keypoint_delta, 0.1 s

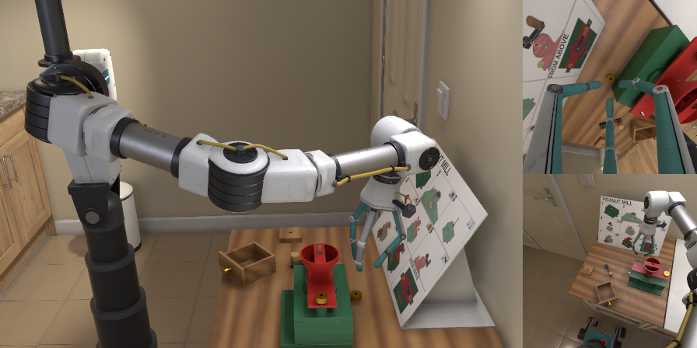R 187 681 1060, -19 98 1, -98 -19 0, 38, tips 0 -26 199, 22 13 199, -22 13 200. Camera 779, -2 40 92, 100 6 0

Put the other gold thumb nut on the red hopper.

R498508500504502500495500500t500500500i500500500m500500500
